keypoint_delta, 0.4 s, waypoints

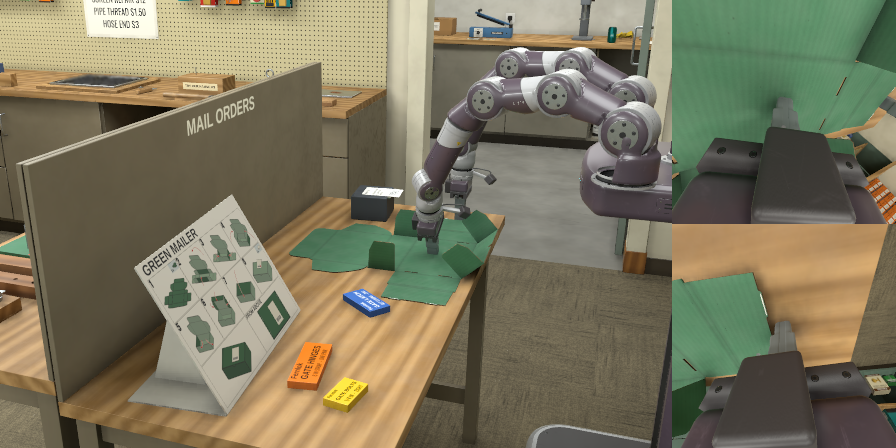R 363 740 2126, -1 100 -1, 32 1 95, 0. L 252 736 1863, 14 91 38, 32 -41 86, 0. Base. Camera 752, 0 34 94, 100 1 0

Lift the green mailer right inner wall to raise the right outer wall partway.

R499501499494498483494502482 L503506501501502498501501498 B500500500
